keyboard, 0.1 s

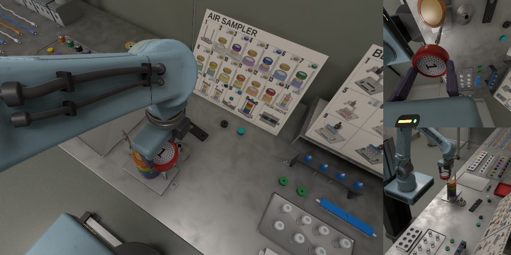R -34 398 211, 1 100 0, 54 0 84, 62. Base. Camera 664, 3 86 52, 100 -4 0

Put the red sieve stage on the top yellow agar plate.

> a16 f5 w13 x6
